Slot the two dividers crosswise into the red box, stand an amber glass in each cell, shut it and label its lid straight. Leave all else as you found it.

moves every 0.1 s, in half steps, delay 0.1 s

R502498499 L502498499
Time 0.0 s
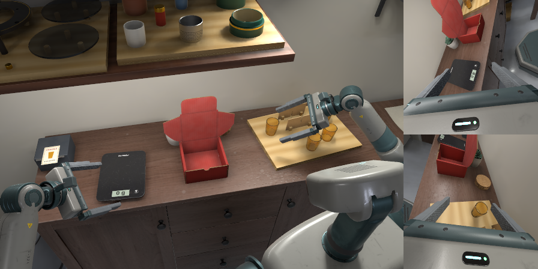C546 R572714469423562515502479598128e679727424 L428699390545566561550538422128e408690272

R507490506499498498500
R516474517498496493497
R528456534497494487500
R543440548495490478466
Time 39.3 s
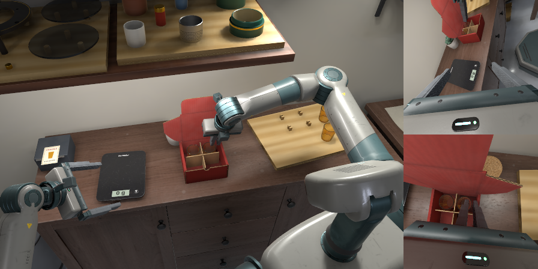C546 R513719454487592538598507517014e605655456 L428699390545566561550538422128e408690272

R637482523499504496500
R640484524499504496500
R639486522498504493500e625496495
R639486522498504493500e625496487
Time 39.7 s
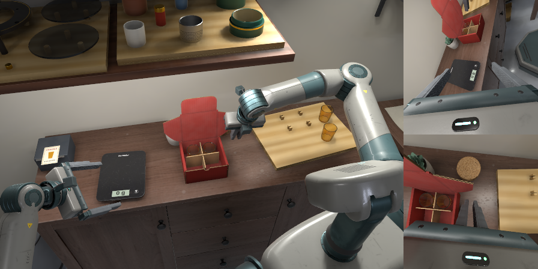C546 R535716458490592537599505515014e627654456 L428699390545566561550538422128e408690272

R639488522498504493500e627498481
R641490522498506493500
R641494522498506493504
R640496524500506494500
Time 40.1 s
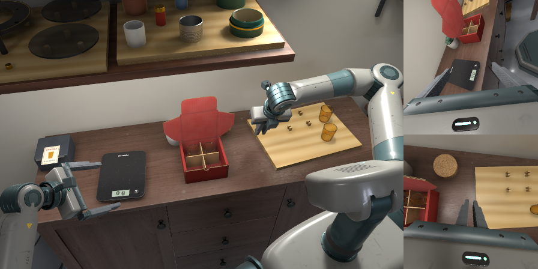C546 R556714461494593536599502513014e643654453 L428699390545566561550538422128e408690272

R640496524500504494500
R641498522500504494500e623518447
R641500522498504493505e621518440
R641502522498504493500
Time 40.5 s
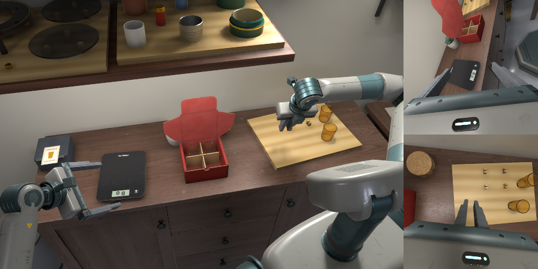C546 R582714466498593536599498510023e671658443 L428699390545566561550538422128e408690272

R641502522498506493500
R639502522
R635500523500504494504
R615500518499504496500
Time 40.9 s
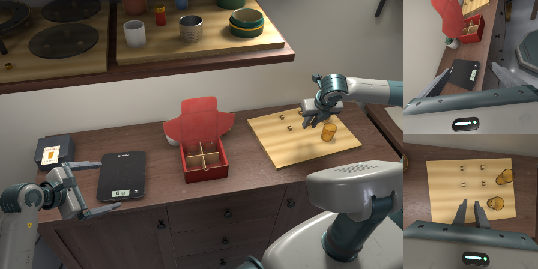C546 R606715470502594535600495508027e690664431 L428699390545566561550538422128e408690272

R587500514499504496500
R554500508
hold
hold
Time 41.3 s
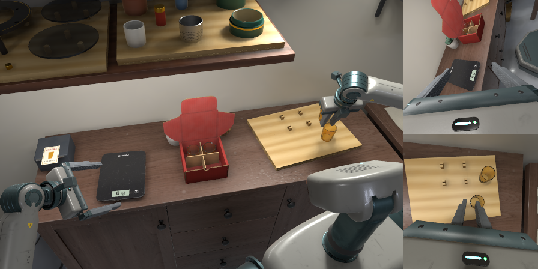C546 R620715472504594534600494506027e697667424 L428699390545566561550538422128e408690272

hold
hold
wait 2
R499500498
hold
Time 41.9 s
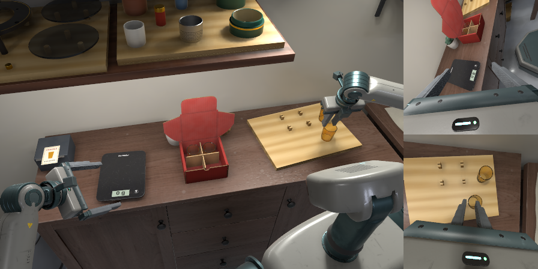C546 R620715472505594534600493506027e697667424 L428699390545566561550538422128e408690273

hold
hold
R499514504
R498530508
R498544508
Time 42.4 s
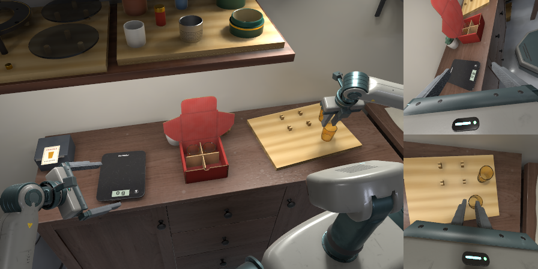C546 R620716472505594534600493506027e697667424 L428699390545566561550538422128e408690272

R498548508
R500544506e500504500
R503538505e500506500
R503522503e500504500
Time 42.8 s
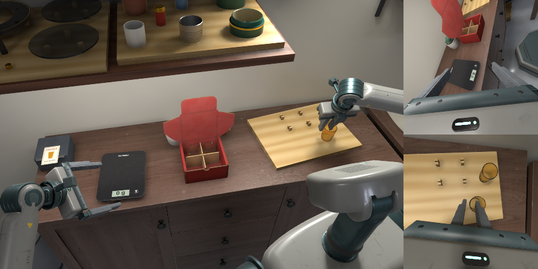C546 R620723474505594534600493506027e697669425 L428699390545566561550538422128e408690272

R502512501e500500500
Re498498501
R500500500502500501496
R501498498
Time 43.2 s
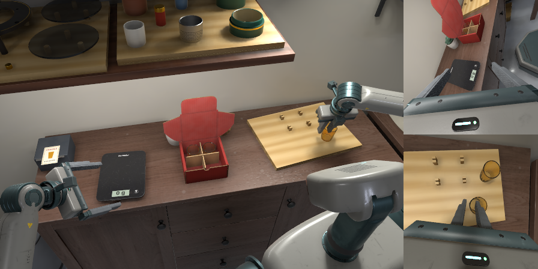C546 R620727475505594534600493506027e697669424 L428699390545566561550538422128e408690273

R501498498500500500496
R501498498500500500496
R501498498500500500496
R501498498500500500496
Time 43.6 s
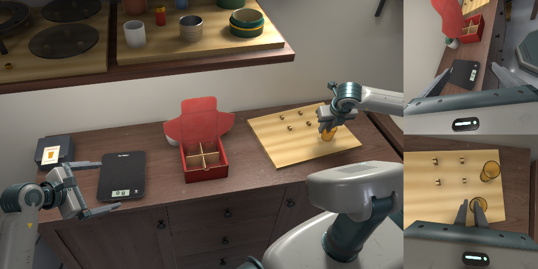C546 R620727475505594535600493506017e697669424 L428699390545566561550538422128e408690273

R502498499500500500496
R502498499500500500496
R502498499500500500497
R501498498500500500497
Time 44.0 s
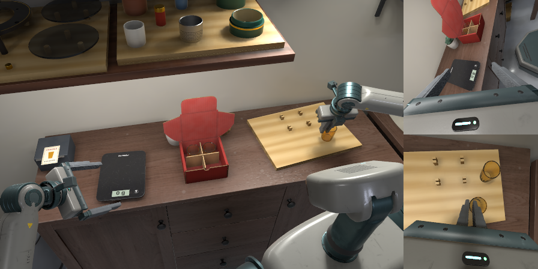C546 R620727474505594534600493506011e697669424 L428699390545566561550538422128e408690273

hold
R500500500
hold
hold
hold
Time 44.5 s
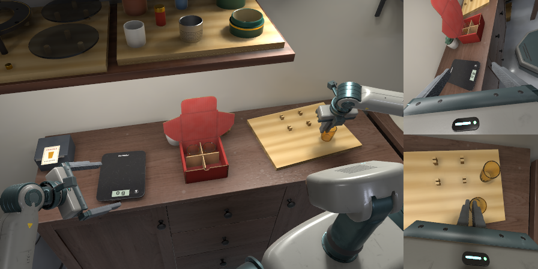C546 R620726474505594534600493506009e697669424 L428699390545566561550538422128e408690273

R501476498
R501448498
R493416496
R477400492
R445410482500498500500
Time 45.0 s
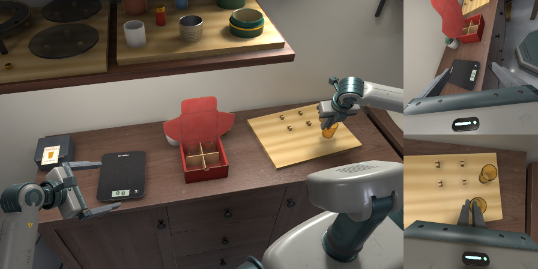C546 R619718474504594534600493506009e695666426 L428699390545566561550538422128e408690273

R411434471
R386462462500496500500e408450569
R373482457
R369492456500496500500
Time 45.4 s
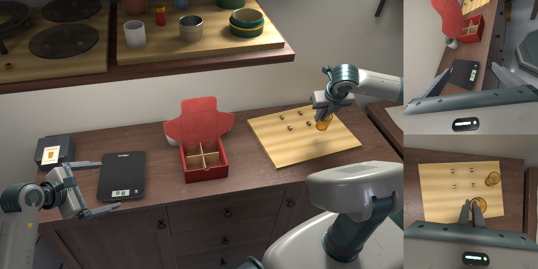C546 R604707470504594535599493507009e682658436 L428699390545566561550538422128e408690272

R369496456500496500500
R369498456e373462560
R368498458500496500500
R369496456499496502500
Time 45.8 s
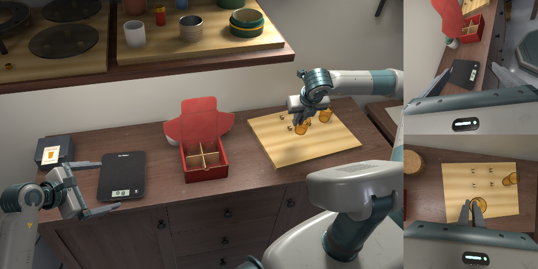C546 R581707463504594535599492509009e660651447 L428699390545566561550538422128e408690272

R369498456499496502500
R369498456499496502500
R368500458e354478522
R368500458500496500500e354480514
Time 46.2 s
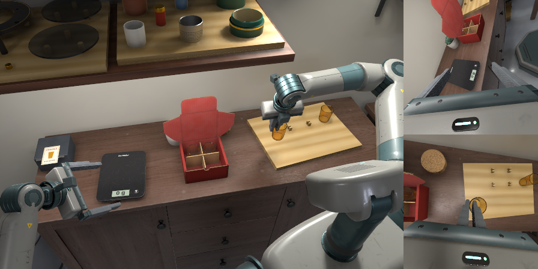C546 R558706456503594535599493511009e635647453 L428699390545566561550538422128e408690272

R369502456500496500500e356484506
R369502456501496502500e358490498
R369504456501496502500e362492491
R370504458501496502500
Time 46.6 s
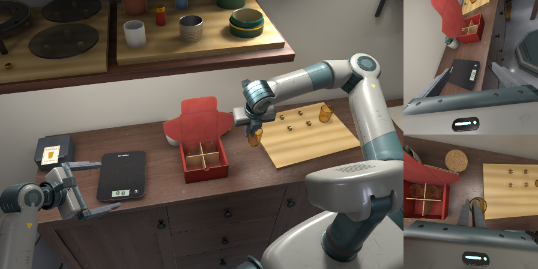C546 R538707450503594535599492513009e617645454 L428699390545566561550538422128e408690272

R370504458499496502500
R370504458499496502500
R371504456499496502500
R371504456502496501500
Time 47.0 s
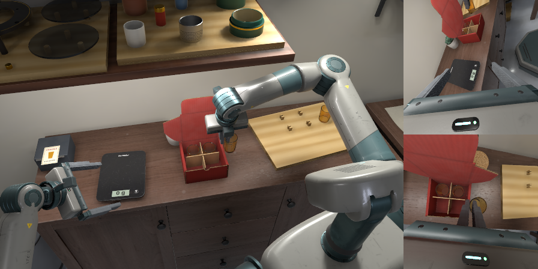C546 R513708442502594534599493515009e588644449 L428699390545566561550538422128e408690272

R375504457502496501500
R394502464501496502500
R418502473
R454500486
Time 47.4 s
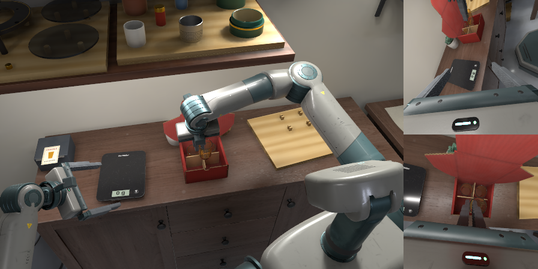C546 R492709435502594535598492517009e569645442 L428699390545566561550538422128e408690272

R481498493499498502500
R497498497
hold
hold
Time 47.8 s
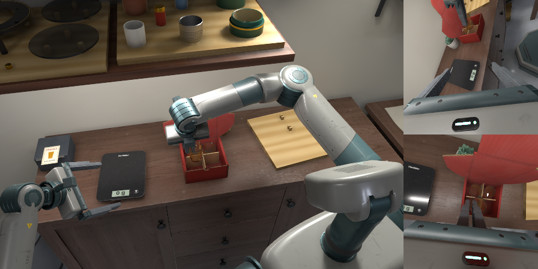C546 R488709434501594534598493518009e567646440 L428699390545566561550538422128e408690272

hold
hold
hold
R504496501
hold
hold
R504498499
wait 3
R503518497
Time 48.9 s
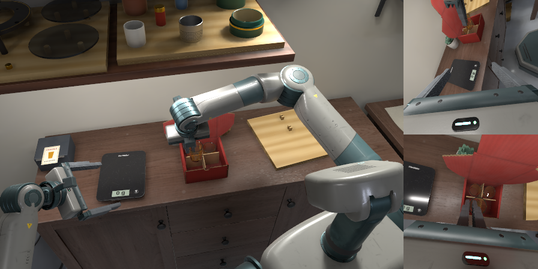C546 R488709434500594535598493518009e568646441 L428699390545566561550538422128e408690272

R503542497
R503568497
R504580499
R504578499
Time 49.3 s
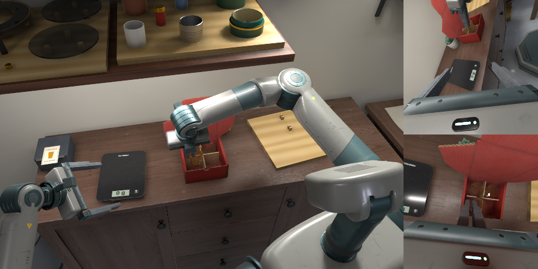C546 R488717434501594535598493518009e567649441 L428699390545566561550538422128e408690272

R502564499
R502548499
R502534499500500500505
R502522499
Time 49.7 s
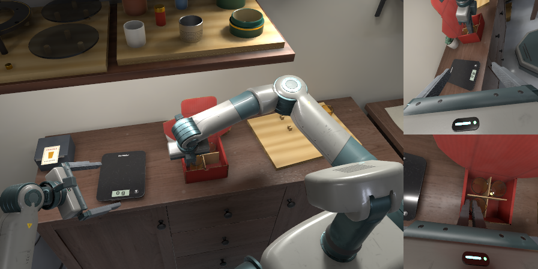C546 R488729434501594535598493518014e566657443 L428699390545566561550538422128e408690272

hold
hold
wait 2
R502482499
R502462499
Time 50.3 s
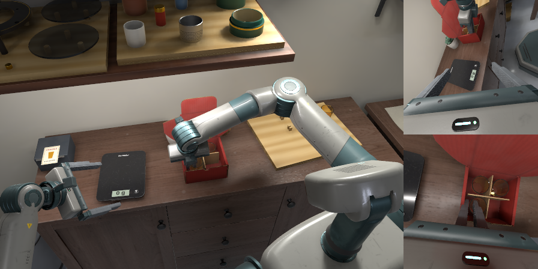C546 R488730434501594534598493518014e566658443 L428699390545566561550538422128e408690272

R502438499
R510430503
R543442517499500502500e542460513
R582464536501502502500e580470533
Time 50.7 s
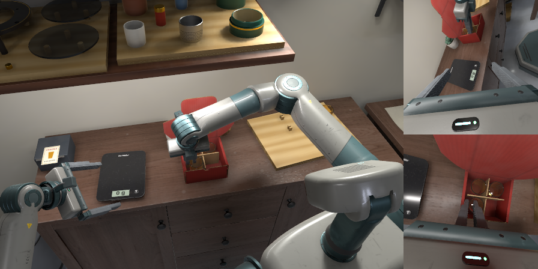C546 R488721434501594535598493518014e568651443 L428699390545566561550538422128e408690272

R613480550499504504500e610486547
R626486555
R630488557499504504500
R630488556
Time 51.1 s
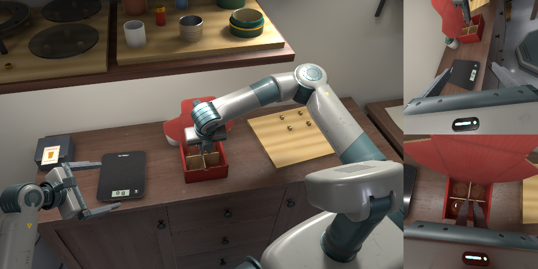C546 R507717442499594534599495516014e589649451 L428699390545566561550538422128e408690272

R630488557499504502500
R630488557498504501500
R632490557498504501500
R632490557499504502500e645504505
